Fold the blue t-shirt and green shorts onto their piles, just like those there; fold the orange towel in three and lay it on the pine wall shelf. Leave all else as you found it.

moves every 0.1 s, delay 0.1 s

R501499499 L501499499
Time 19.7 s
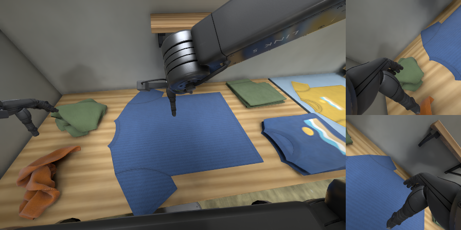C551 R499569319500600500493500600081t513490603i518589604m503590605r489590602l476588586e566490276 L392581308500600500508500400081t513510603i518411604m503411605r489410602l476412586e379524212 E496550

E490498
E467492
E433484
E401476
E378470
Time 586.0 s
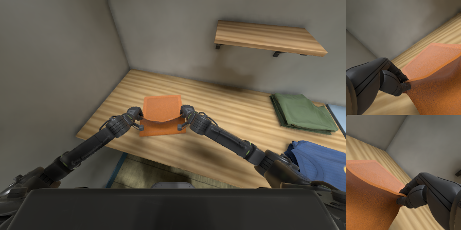C556 R512637343484595529481469593000t513533605i518543606m504540605r490538603l477540591e589612268 L455637339511596527494527404000t514470604i518459605m502462605r490462602l477460592e394606252 E500555

R501510513486503497500 L499510510487497501500
R501511514484503497500 L499511511485497501500
R501512514483503497500 L499513511484497500500
R501513515482503496500 L499513512483497500500
R501513515482503497500 L499514512483497500500m501509495
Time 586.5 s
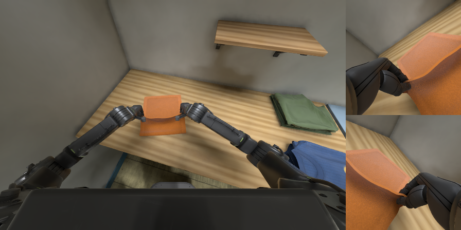C556 R513643348489599507484491598000t513533605i518543606m504540605r490538603l477540591e584610276 L455643343509599507498507400000t514469604i518459605m504462606r490462602l477460592e398606260 E500555

R501514514481503497500 L499514512482497500500
R500514513481503497500 L500515512482497500500e514493529
R500514512481503497500e480485526 L500514511482497500500e511488531
R500513511482503498500e483481526 L499513510483497500500e509485531
R500512509486502498500e487482523 L499512508486498500500e508487525
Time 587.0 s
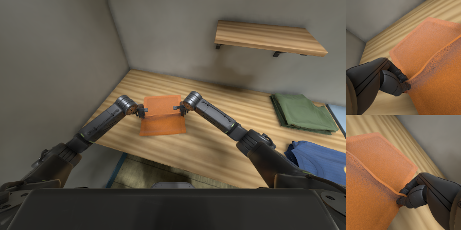C556 R513649353494598480488519597000t513533605i518543606m504540605r490538603l477540591e575606285 L454649348509598481503481402000t514469604i518459605m503462606r490462602l477460592e404605271 E500555

R500511507490501499500e489486517 L500511506490499500500e508490519
R500510506493500499500e490489513 L500510505493500500500e507493514
R501508505495500500500e491491510 L500508504494500500500e506494512
R501508504495500500500e491493508 L500508503495500500500e505494511
R500507503496500500500 L500506503496500500500e505494510
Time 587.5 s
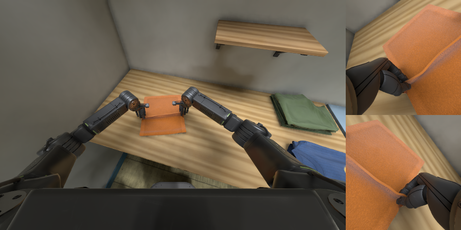C556 R513654356495594467490532594000t513533605i518543606m504540605r490538603l477540591e570600293 L454654350510594468504467406000t514469604i518459605m503462606r490462602l477460592e406601279 E500555

R500506502496500499500 L500506502496500500500e504494509
R500504502497500499500 L500504501497500500500e503494508
L500503500
R500501500499500500500 L500501500499500500500
hold
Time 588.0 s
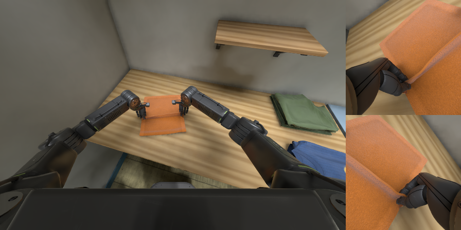C556 R513656357496593462490537592000t513533605i518543606m504540605r490538603l477540591e567599294 L454656351510592463504463407000t514469604i518459605m503462606r490462602l477460592e408598282 E500555

hold
hold
R501498500t503528486i498484492m500495496r500502500l499502501 L500498500t502475488i499513494m501505496r499497500l499498501
R501498501t501509495i499499498m499508499r499510501l497511502 L500498501t500492496i500498499m500490500r499490501l497488502e500495505
R500497502t500486499i500517500m499519500r499521501l499524502 L500497502t499513500i501479501m499476500r499476502l499475501e499493506
R500497502t500477500i500523500m499522501r499526500l501525500 L500497502t499521501i501474501m501474501r499475500l501474499e499492507
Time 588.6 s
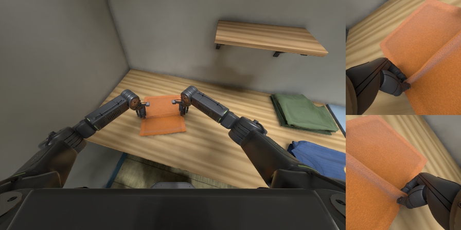C556 R513656357495592462490537592000t512533604i518546606m504544604r489544603l475546593e567599295 L454656351510592463503462407000t514468603i517455606m502457605r489456603l474454593e408598283 E500555

R500497503t501474500i500522499m500517500r500519499 L500497503t499524501i501477499m501480500r501484499e501494506
R500497502t500486500i500511499m500512500r501511499l502507499 L501497502t499513500i500490498m501490499r501492498l502492498
R500497502t500496500m500506500l501504499 L501497502i500498499r501495499l501497499
R500497502 L501497502t499500500i500501500
R500497503 L500497502t500499500
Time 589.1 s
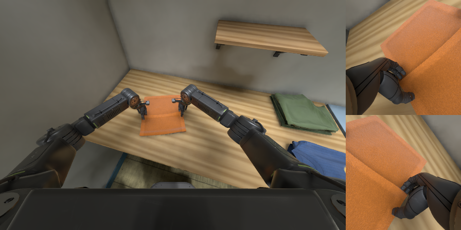C556 R513655358495592462490538592045t512510604i518568605m503567605r489568603l477569592e566598295 L454655353510592463503462407045t513490604i518432605m503433605r489433602l477431592e407595285 E500555

R500497503i500499500 L500497503
R500497503 L500497503
R500497502 L500497503
R500497502 L500497502
R501497502 L500496503
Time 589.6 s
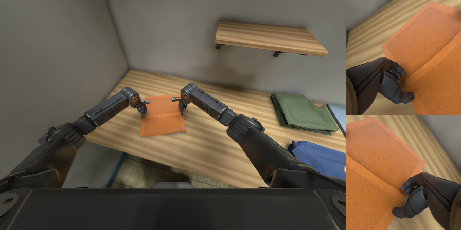C556 R512654360495592462490538592044t512511605i518567605m503567605r489568603l477570592e565597296 L454654354510592463503462407044t512489604i518432605m503432605r489432602l477430592e408595286 E500555

R501491505502500500500 L501490506503501501500
R502484508505500499500 L503483510505501502500
R504479511507501498500 L505478514508502503500
R505479513509501498500 L507479517509502503500
R507484516510501498500 L509485521510503503500
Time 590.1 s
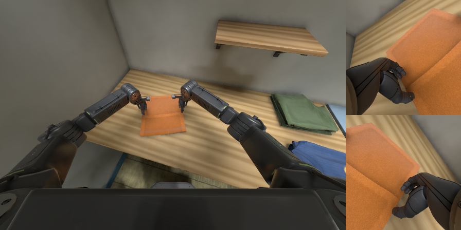C556 R513650363496594466491534594044t512511605i518567605m503567605r489568603l477570592e565595297 L454650358508594467503467406044t512489604i518432605m503432605r489432602l477430592e409593287 E500555

R509491519511501499500 L512491524510503502500
R513496521511501499500 L514497527511502502500
R516499522511502499500 L517498528511502502500
R519499523512502498500 L520499529512502502500
R521499523512502498500 L523499529511502502500
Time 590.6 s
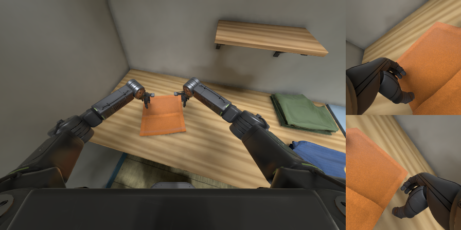C556 R518646373498598482493518598044t512511605i518567605m503567605r489568603l477570592e567594298 L460646370503598482500482402044t512489604i518432605m503432605r489432602l477430592e414593291 E500555

R523500522511501499500 L524500529511502502500
R523500521510501499500 L525500528510502502500
R523501519509502499500 L524500525510502502500
R520500517508502499500 L522500521508502501500
R514500511506501499500 L515499514506501501500
